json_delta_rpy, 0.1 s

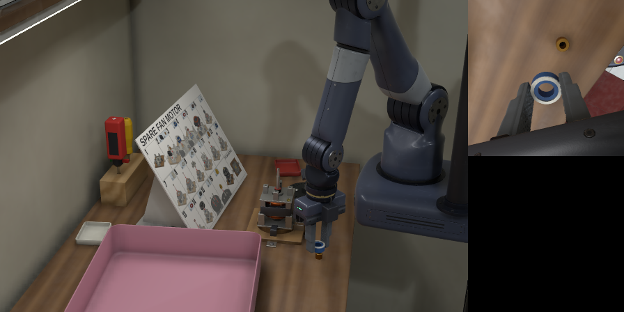R 224 255 62, 0 0 -100, -60 -80 0, 31. Base. Camera -75 1651 912, 31 -86 -41, -94 -34 0

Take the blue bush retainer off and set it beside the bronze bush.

{"arm": {"position": {"x": -1.4, "y": 1.6, "z": -13.0}, "grip": 0.02}}
